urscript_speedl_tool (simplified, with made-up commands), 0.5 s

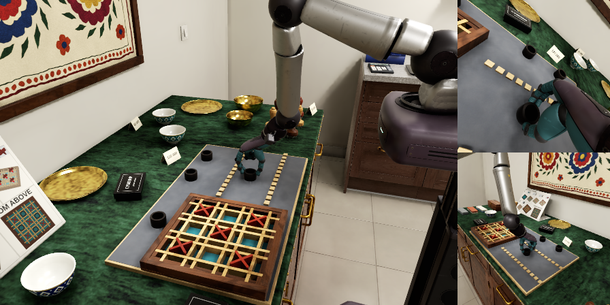R 70 596 1027, 0 100 0, -92 0 39, 38, tips 15 20 124, 24 73 126, 6 73 125, -10 40 63, -21 39 57. Base. Camera 643, 0 46 89, 100 1 0

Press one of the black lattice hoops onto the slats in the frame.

speedl(in_tool([0.040, -0.013, -0.098, 0.00, 0.00, 0.00]), a=5)
rq_move(194)
set_thumb([0.001, 0.000, 0.000])
set_index([0.000, 0.000, 0.000])
set_middle([0.000, 0.000, 0.000])
set_ring([0.000, 0.000, -0.008])
set_little([0.000, 0.002, -0.008])
set_base([0.000, 0.000, 0.000])
